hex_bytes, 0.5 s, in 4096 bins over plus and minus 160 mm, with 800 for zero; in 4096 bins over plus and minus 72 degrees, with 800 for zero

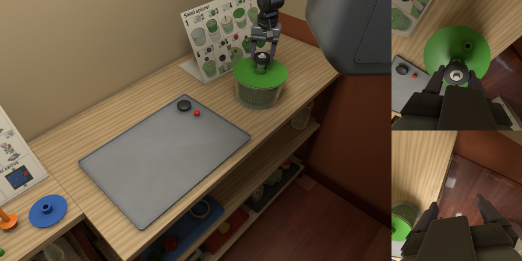R 617 591 1044, 0 100 0, 98 0 -22, 94. L 228 624 981, 0 100 0, 97 0 -26, 57. Base. Camera 1693, -2 72 70, 100 2 0

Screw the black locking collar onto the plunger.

80080080080080080000080480D8A68008008007DF800800800
